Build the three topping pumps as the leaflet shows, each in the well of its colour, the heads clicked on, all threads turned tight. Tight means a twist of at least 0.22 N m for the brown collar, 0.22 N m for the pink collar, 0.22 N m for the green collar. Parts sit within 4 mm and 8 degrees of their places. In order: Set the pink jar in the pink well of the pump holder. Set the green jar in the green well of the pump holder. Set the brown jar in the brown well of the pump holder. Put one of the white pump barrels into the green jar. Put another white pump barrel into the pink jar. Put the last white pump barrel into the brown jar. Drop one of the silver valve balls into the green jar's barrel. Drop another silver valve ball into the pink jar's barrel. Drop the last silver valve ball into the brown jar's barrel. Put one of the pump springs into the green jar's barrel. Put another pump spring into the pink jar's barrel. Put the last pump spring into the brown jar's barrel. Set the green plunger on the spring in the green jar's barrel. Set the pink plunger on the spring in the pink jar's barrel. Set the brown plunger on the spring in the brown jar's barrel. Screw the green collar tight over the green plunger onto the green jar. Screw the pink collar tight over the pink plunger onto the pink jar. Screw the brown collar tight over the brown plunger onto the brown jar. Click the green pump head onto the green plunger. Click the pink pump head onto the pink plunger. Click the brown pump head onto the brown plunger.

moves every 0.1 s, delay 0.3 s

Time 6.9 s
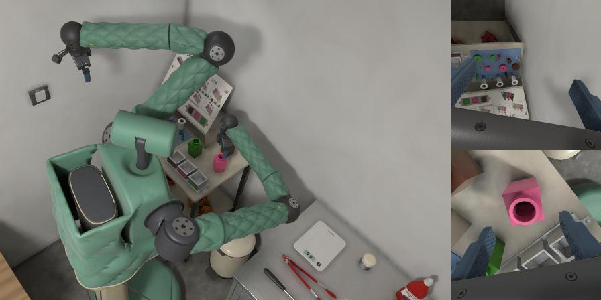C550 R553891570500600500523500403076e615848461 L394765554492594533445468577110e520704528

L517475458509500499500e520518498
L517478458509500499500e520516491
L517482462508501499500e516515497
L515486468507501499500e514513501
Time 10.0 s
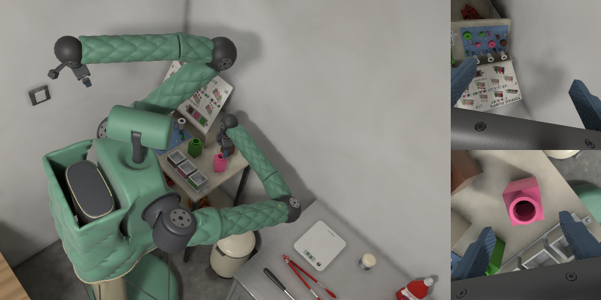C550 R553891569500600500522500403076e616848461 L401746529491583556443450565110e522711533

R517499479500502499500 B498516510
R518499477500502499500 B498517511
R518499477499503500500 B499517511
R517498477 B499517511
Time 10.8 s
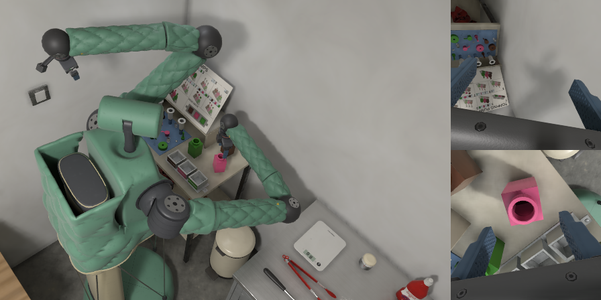C550 R553891569500600500523500403076e615847461 L388746536488583555439450562110e510711546

R519499476500502500500 B499517511
R518498478500502500500 B499517511
R517499478500503500500 B498517511
R516499479 B498517511
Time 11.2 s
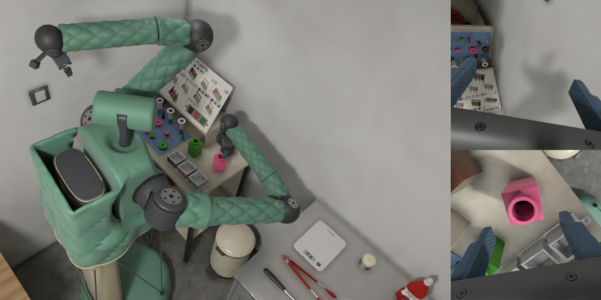C550 R553891569500600500523500403076e614847460 L381746539486583555437450560110e502711554

R515499480499502499500 B499516510
R515498481499502499500 B499515510
R515499483500502500500 B499514509
R514499483 B498513509
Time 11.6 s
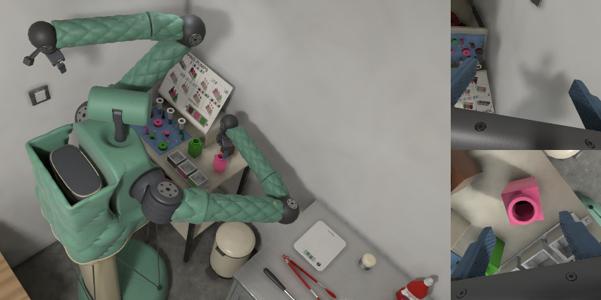C550 R553891569500600500523501403076e612846459 L374745542485583554435450558110e494711561

R513498484500502500500 B499512508
R510498485 B499511507
R510499486 B499510506
R508499489500501500500 B499509506
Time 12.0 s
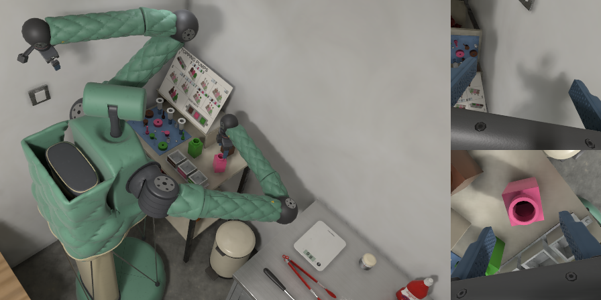C550 R553891569500600500523500403076e610844458 L367745545483583554434450556110e486711568

R507498491 B500508506
R506499492500501500500 B500507505
R505499493 B499506503
R503499494 B499504502
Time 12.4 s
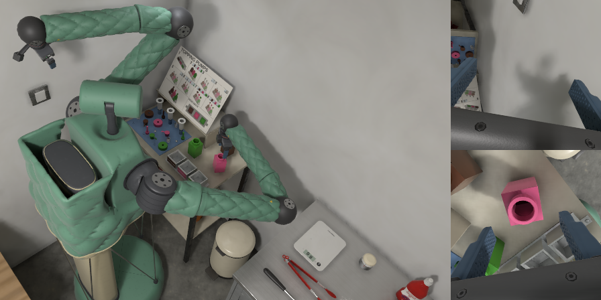C550 R553891569500600500523500403076e609843457 L363745547482583553433450555110e481711572

R501498496 B500503502
hold
hold
hold
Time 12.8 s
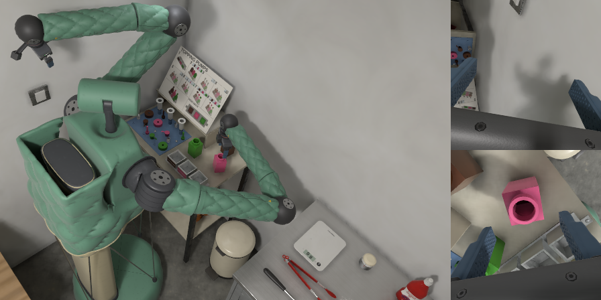C550 R553891569500600500524500403076e608843456 L361745547482583553432450554110e479711574

hold
hold
R498504500
R498510501500501500500
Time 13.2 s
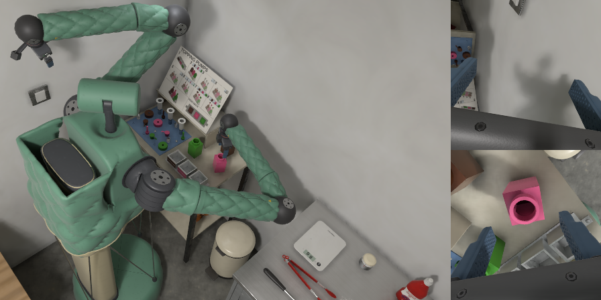C550 R553891569500600500524500403076e608843457 L361745548482583553432450554110e479711574

R498520501
R499526502500502499500
R499527501
R498524500
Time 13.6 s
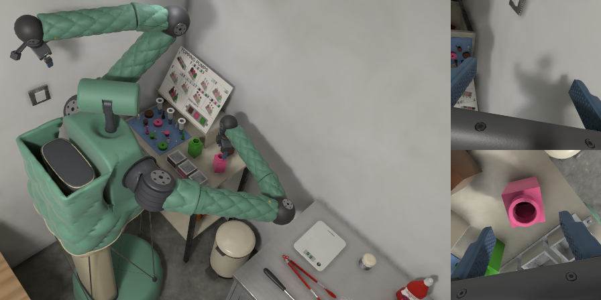C550 R553896570499600500523500403076e607845456 L361745547482583553432450554110e479711574

R498522500500500500500
R499520500
R499516500
R499511500
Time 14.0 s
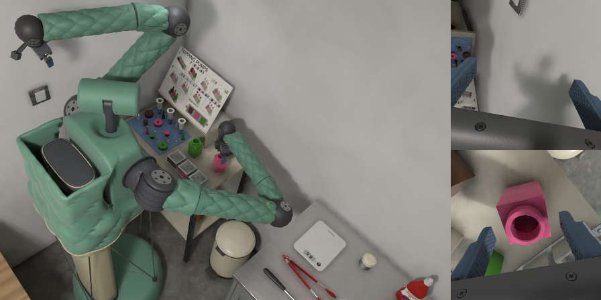C550 R553907570500600500521500402076e606850456 L361745548482583553432450554110e479711574

R499504500
R498501500
hold
R498499500500500500476
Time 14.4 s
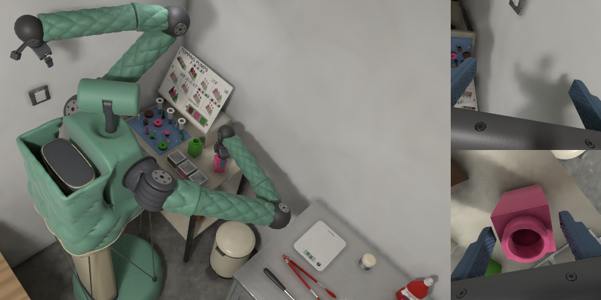C550 R553912570500600500521500402076e605852456 L361745547482583553432450554110e479711574

R499498500
hold
hold
hold
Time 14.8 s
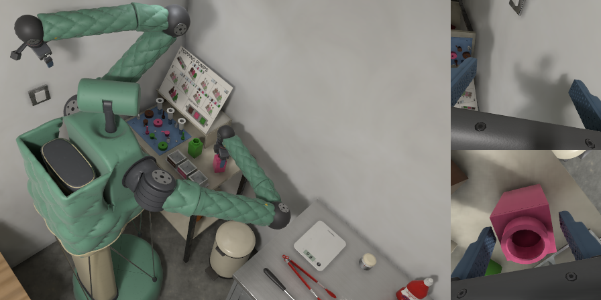C550 R552912570500600500521500402072e605853456 L361745548482583553432450554110e479711574

hold
R499496500500500500495
R499492500
R499483500
R498474500
R498469500
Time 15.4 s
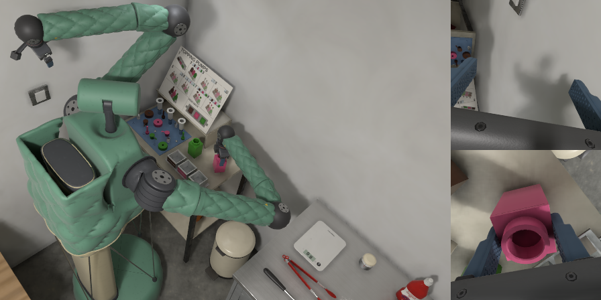C550 R553911570500600500521500402056e605852456 L361745548482583553432450554110e479711574

R498471500
R499477500
R499484500
R499491500
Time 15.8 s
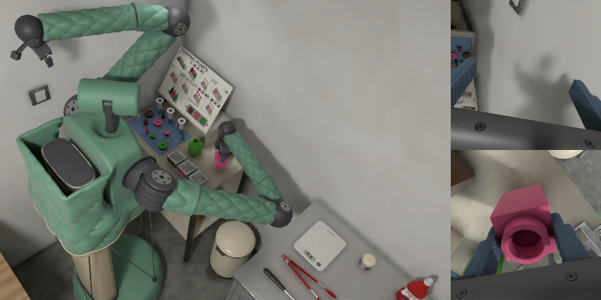C550 R553902570500600500521500402056e606848456 L361745547482583553432450554110e479711574

hold
hold
hold
hold
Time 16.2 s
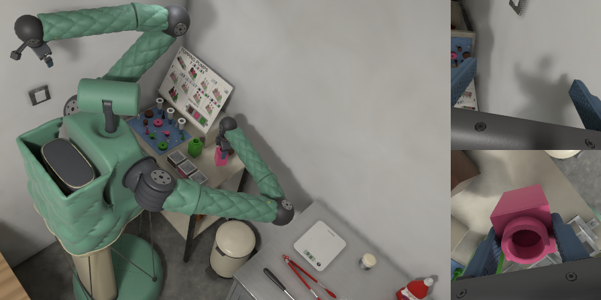C550 R553896570500600500521500402056e607846457 L361745548482583553432450554110e479711574

hold
R497498502
hold
R497499501
R498499500
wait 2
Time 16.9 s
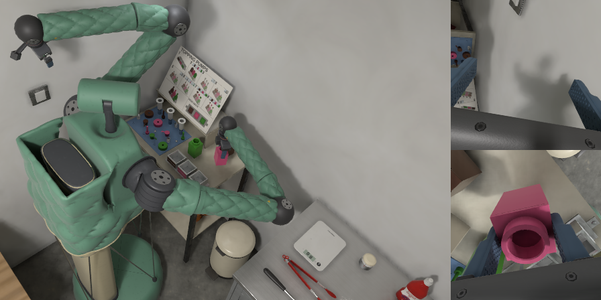C550 R552896570500600500521500402056e607846457 L361745548482583553432450554110e479711574

R495498499500499500500
R489498498500497500500
R479497495500493499500
R469496493500489499500
R460496491499486500500
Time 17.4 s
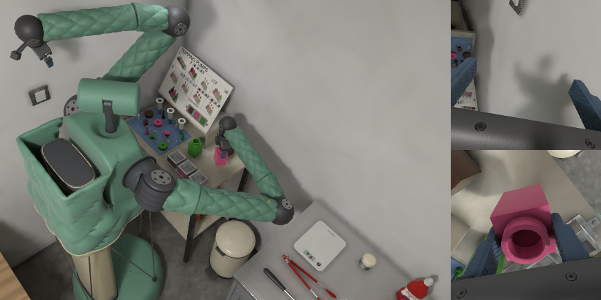C550 R552896570500600500522500402056e607846458 L361745547482583553432450554110e479711574

R452496489499484500500
R449496488500482500500
R449495488500482500500
R453496489500484501500
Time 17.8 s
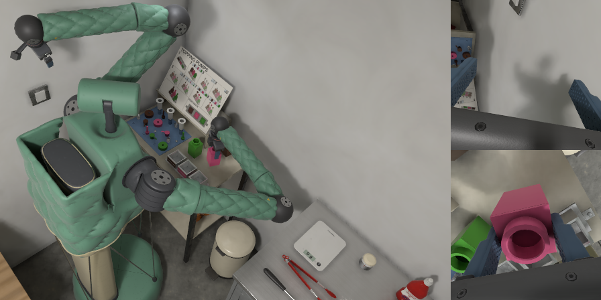C550 R538895567500600500538500408056e606847463 L361745547482583553432450554110e479711574

R459496490499486501500
R468497492499488500500
R474497493500491500500
R483499496500495500500
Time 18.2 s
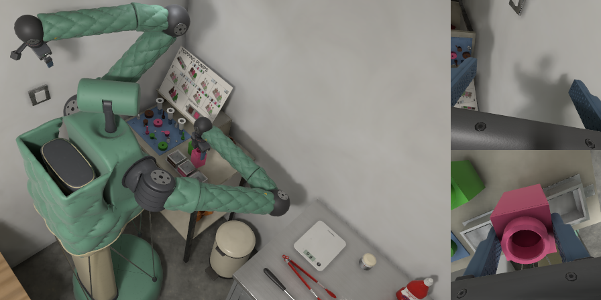C550 R519894561500600500559500419056e604849472 L361746548482583553432450554110e479711574

R490500498500497500500
R495501500
hold
hold
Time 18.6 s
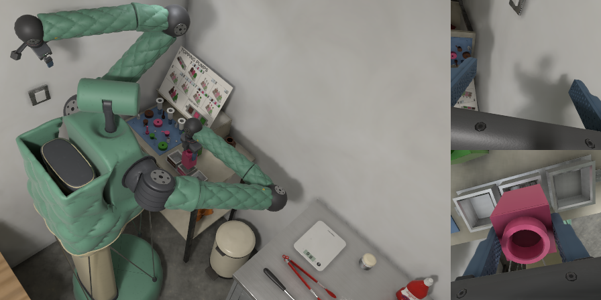C550 R510894559500600500568500427056e602850477 L361745548482583553432450554110e479711574

R499498500
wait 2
R499504500
R499509500
R499514500
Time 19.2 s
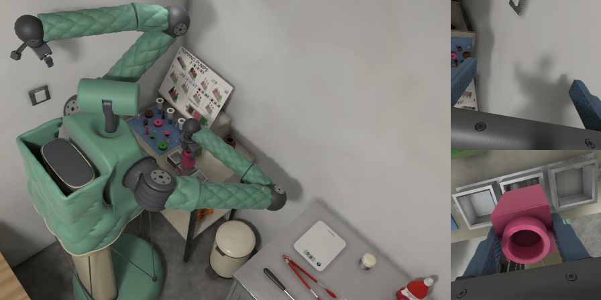C550 R509894559500600500569500427056e602851477 L361745548482583553432450554110e479711574

R499516500500501500500
R499518500
R499520500
R499520500
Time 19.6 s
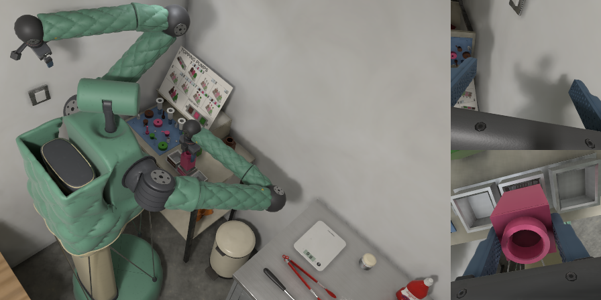C550 R509899559500600500568500427056e602853475 L361745547482583553432450554110e479711574

R499519500
R499513500
R498508500
hold
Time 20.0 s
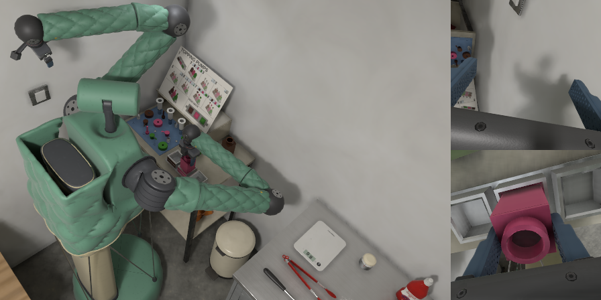C550 R510907559500600500568500427056e600858474 L361745548482583553432450554110e479711574

hold
hold
R499499500500500500511
hold
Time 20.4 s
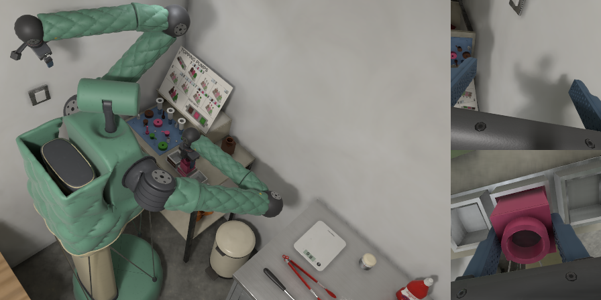C550 R509911559500600500568500427056e600859473 L361745548482583553432450554110e479711574

hold
hold
R499496500
R499490500
R498481500
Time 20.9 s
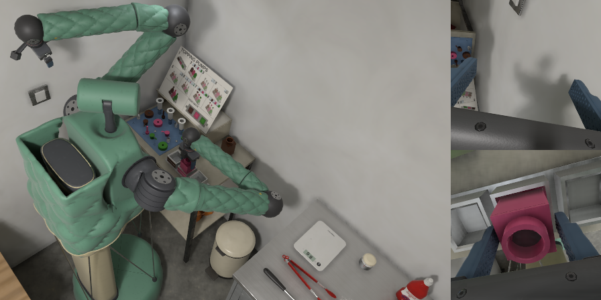C550 R510911559500600500568500427067e600859473 L361745547482583553432450554110e479711574

R498471501
R501468508500499500500
R504474519
R507484531500498500509
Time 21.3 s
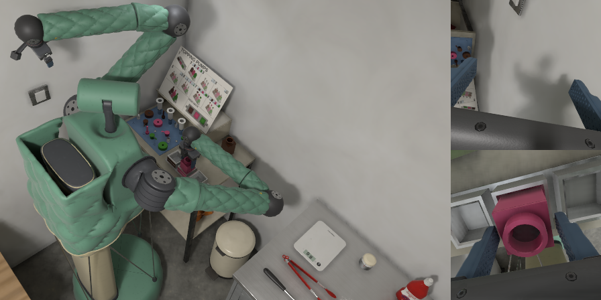C550 R509906559500600500568500427067e601856474 L361745548482583553432450554110e479711574

R511492543500497500500
R513498548500496499500
R513499548500496499500
R511499543500497500500
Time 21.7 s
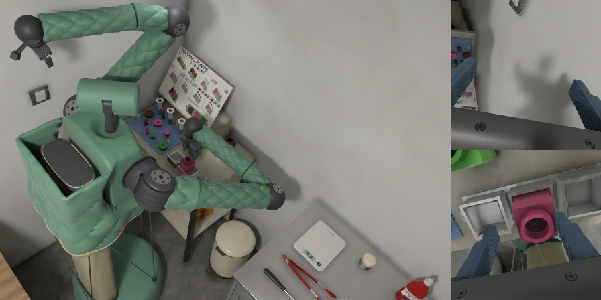C550 R511897566500600500569500428067e601851480 L361745547482583553432450554110e479711574

R509499535501498500500
R506498525
R503498515501499499500
R501498509
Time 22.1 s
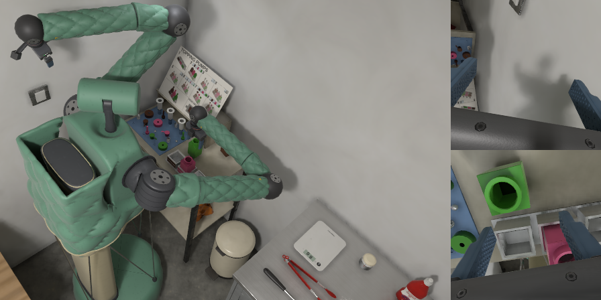C550 R517897587500600499573500432076e598849493 L361746548482583553432450554110e479711574

R500499503500499500500
hold
hold
hold
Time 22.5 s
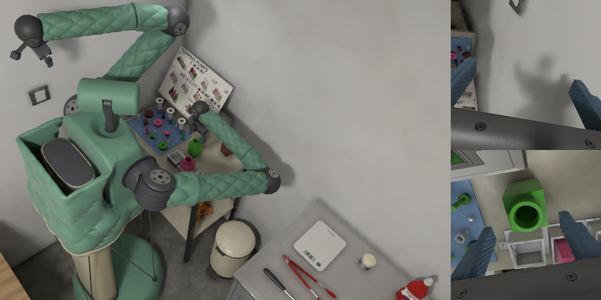C550 R518897593500600500574500433076e597848496 L361746548482583553432450554110e479711574

hold
R499499500
R500499499
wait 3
R498504499500501500500
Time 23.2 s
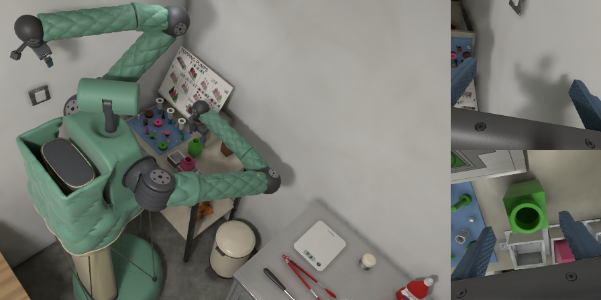C550 R519897593500600500574500433076e597848496 L361746548482583553432450554110e479711574

R498511499500502500500
R498518499
R498521499500501500500
R498523498
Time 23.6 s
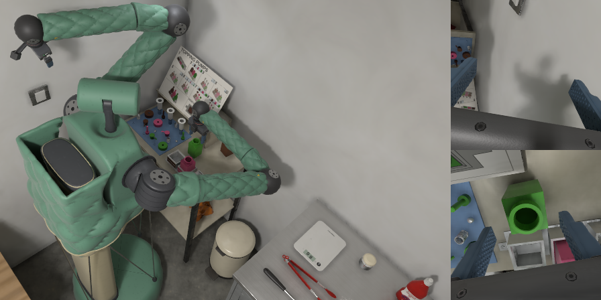C550 R519899593500600500573500432076e597849495 L361746548482583553432450554110e479711574

R499522499
R499517500
R499510500
R499505499
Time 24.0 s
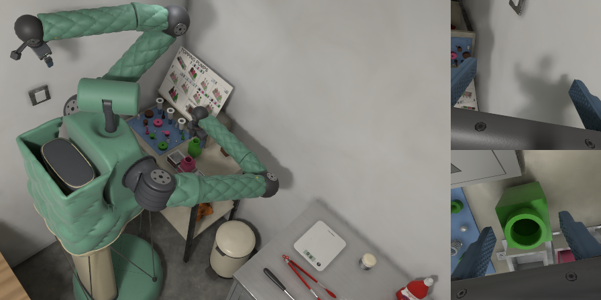C550 R518909592500600499573500431076e596854494 L361746548482583553432450554110e479711574

hold
hold
R499498500500500499476
hold
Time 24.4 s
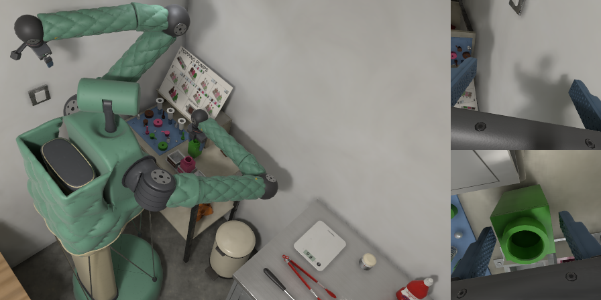C550 R518912592500600500573500431076e595855493 L361746548482583553432450554110e479711574

hold
hold
hold
R499495500500500500495
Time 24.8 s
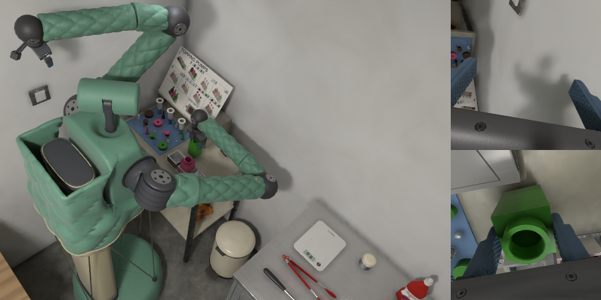C550 R519912592501600500573499431056e595855494 L361746548482583553432450554110e479711574

R498488500
R498478500
R499471500
R499470500
R499473499
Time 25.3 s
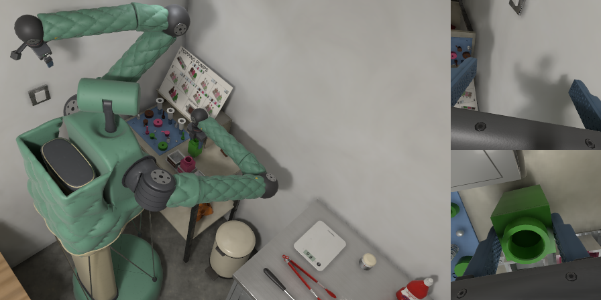C550 R518908592500600500573499431056e596853494 L361746548482583553432450554110e479711574

R499481499
R499488500
R499494501
R499497500
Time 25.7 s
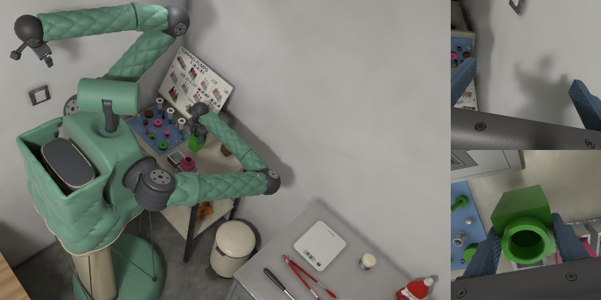C550 R518897592500600500573499431056e597848496 L361746548482583553432450554110e479711574

hold
hold
R499493499
R499486498
R499477493
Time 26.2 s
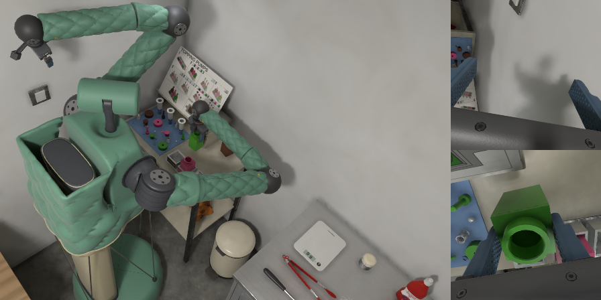C550 R518896593500600500573499431056e597847496 L361746548482583553432450554110e479711574

R500471486500501500500
R502470473
R503475460500501500500
R504483451500501500500
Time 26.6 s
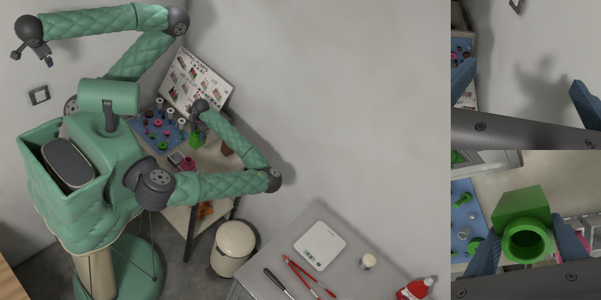C550 R519890591500600500572499431056e599843494 L361746548482583553432450554110e479711574

R504488448500502500500
R504491449
R504492448499502500500
R504497449
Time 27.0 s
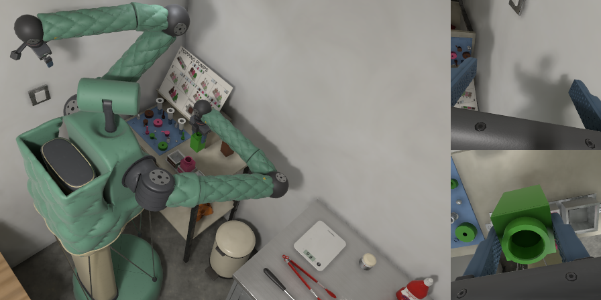C550 R521881574501600501571500430056e605840480 L361746548482583553432450554110e479711574

R503506452499501501500
R502519462499501501500
R502529473
R501532485
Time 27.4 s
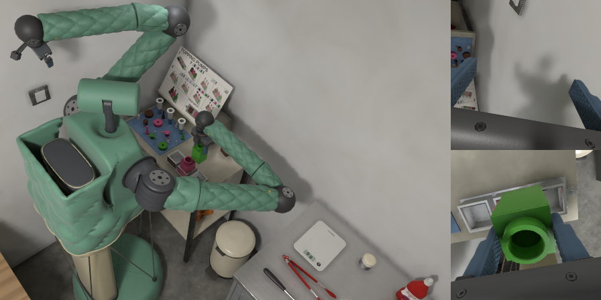C550 R523879555501600500570500428056e608839465 L361745547482583553432450554110e479711574

R499528494
R498520499500501499500
R498511500
R499504500
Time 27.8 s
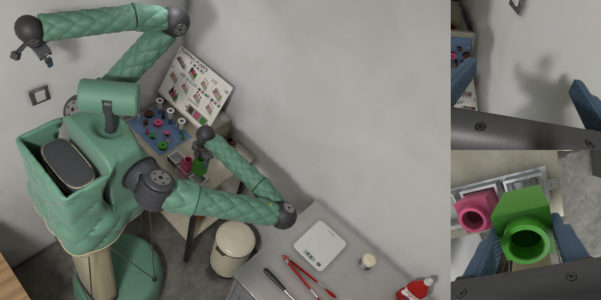C550 R525891543499600500569500428056e607845450 L361745547482583553432450554110e479711574

R499500500
hold
hold
hold
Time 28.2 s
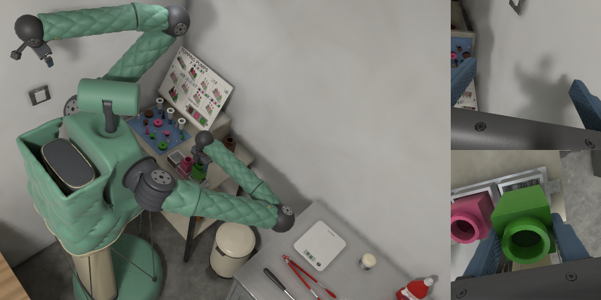C550 R525896543500600500568500427056e607847449 L361746548482583553432450554110e479711574

hold
hold
R498498501
hold
hold
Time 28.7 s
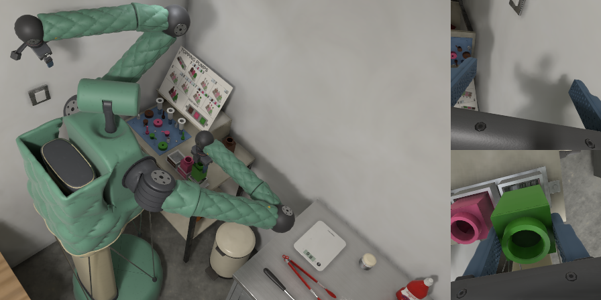C550 R525896543500600500568500427056e607847449 L361745548482583553432450554110e479711574

hold
R499504500500499500500
R499510500
R499516500
R499519500
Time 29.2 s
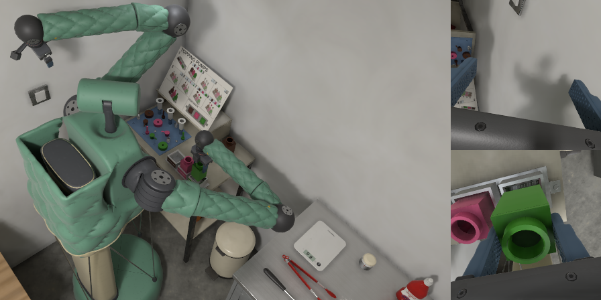C550 R525896543500600500569500427056e607847450 L361745547482583553432450554110e479711574

R499523500
R498523500
R498517500
R498510500
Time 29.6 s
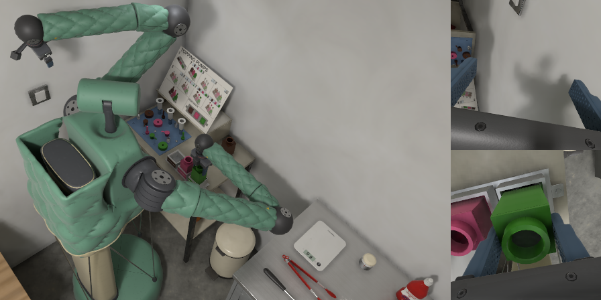C550 R525905543500600500569500428056e605851448 L361745547482583553432450554110e479711574

R499504500
hold
hold
hold
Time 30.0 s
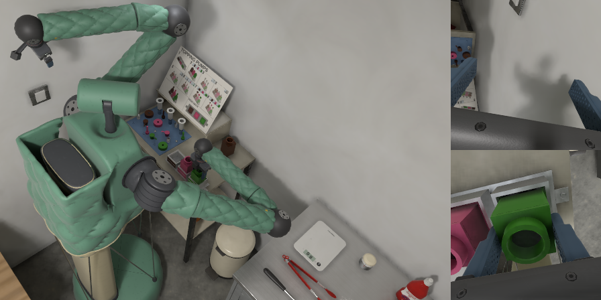C550 R525911543500600500569500428056e605854447 L361745548482583553432450554110e479711574

R498499500500500500511
hold
hold
hold
R499495500
